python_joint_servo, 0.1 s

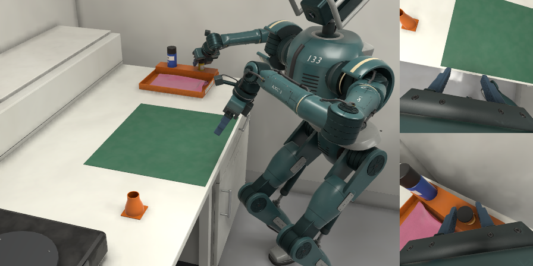R joints 105 131 -109 121 -148 85 -93, 155 -684 75, -3 -71 -70, -100 4 0, 43. L joints 96 37 -85 120 81 -74 42, 431 40 166, 34 -32 -88, -69 -73 0, 70. Torso joints 264. Base. Camera 1016 1086 824, -38 -78 -50, -90 44 1
right.servo_j([1.827, 2.295, -1.908, 2.120, -2.585, 1.475, -1.622])
right.gripper.move(0.043)
left.servo_j([1.680, 0.650, -1.476, 2.096, 1.408, -1.298, 0.727])
left.gripper.move(0.070)
torso.move(0.264)
base.move(0.000, 0.000, 0.000)

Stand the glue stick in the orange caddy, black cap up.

right.servo_j([1.826, 2.299, -1.906, 2.121, -2.582, 1.473, -1.624])
right.gripper.move(0.047)
